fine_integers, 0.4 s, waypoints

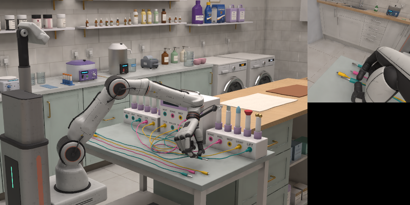R 476 -409 50, -5 -42 -90, -100 -5 8, 0, tips 24 51 155, 26 78 158, 10 62 92, -14 58 82, -30 59 74. Base. Camera -1011 -1597 746, 69 69 -22, 70 -71 0
47607,-40863,4977,20229,-18848,3723,0,2414,5142,15491,2630,7827,15758,951,6156,9168,-1382,5833,8193,-3050,5867,7419,0,0,0

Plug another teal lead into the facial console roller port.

47751,-37189,11339,23082,-16113,4475,21,2547,6084,15074,2754,6910,15276,951,6356,8968,-1482,6033,7993,-3050,5967,7219,-5,1,-1
